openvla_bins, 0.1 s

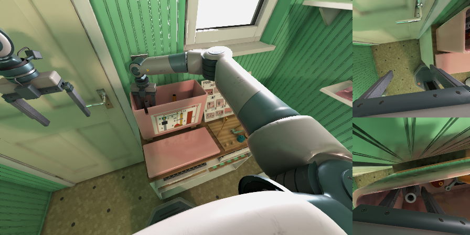R -176 -59 736, -1 67 75, 100 2 0, 68. L -417 -1 448, 0 67 74, 94 -25 23, 128. Base. Head -20 48. Camera 1469, 0 -67 -75

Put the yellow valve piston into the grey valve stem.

128 125 124 128 128 128 136 128 128 128 128 128 128 255 128 128 128 128 128
